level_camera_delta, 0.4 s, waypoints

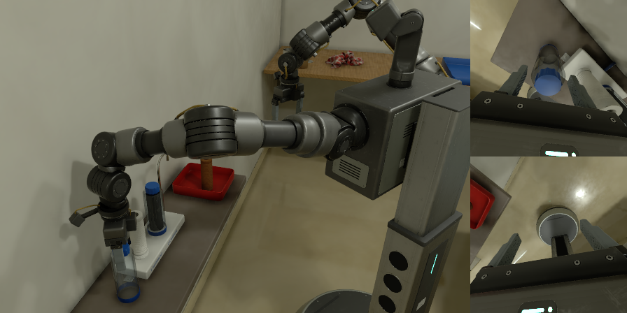R 194 620 1408, 0 100 0, 79 0 62, 110. L -278 711 772, 1 100 0, -17 0 99, 75. Base. Camera 854, 0 49 87, 100 0 0

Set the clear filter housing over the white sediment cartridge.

R500501500 L500512500500500500499 B500500500
